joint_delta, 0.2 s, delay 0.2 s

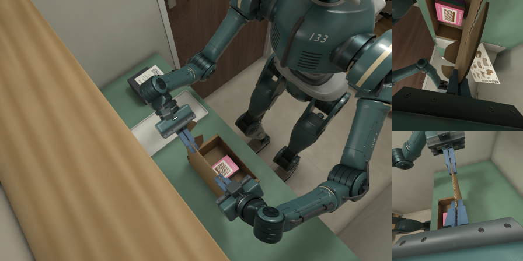R joints 49 3 -16 84 67 -97 134, 537 6 284, 5 82 -57, 100 -5 2, 2. L joints 55 27 -24 75 95 -97 -59, 544 132 285, -4 -82 -57, 100 -5 0, 2. Torso joints 440. Base. Camera 676 308 1060, -21 -39 -90, -76 64 -10

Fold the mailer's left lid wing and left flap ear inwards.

R500500500501501499499498 L500500500500500500499544 B500500500
